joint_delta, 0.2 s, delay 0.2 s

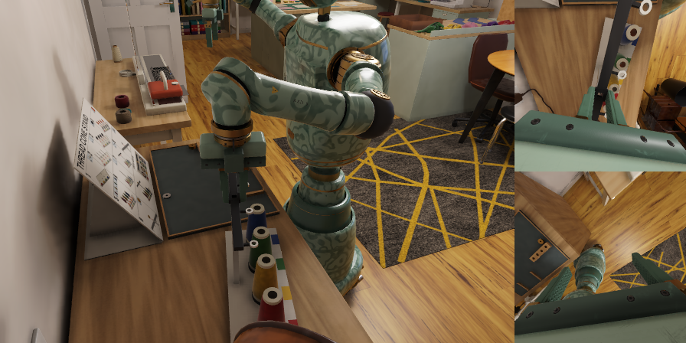R joints 157 75 -122 115 -118 137 -172, 360 -385 335, 0 0 -100, -34 -94 0, 110. L joints 104 70 -78 71 138 -138 -46, 476 550 265, 0 0 -100, -99 16 0, 21. Torso joints 326. Base. Camera 581 1083 666, -23 -81 -54, -96 26 1

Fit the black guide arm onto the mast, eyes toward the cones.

L484503505506485521488479 B500500500
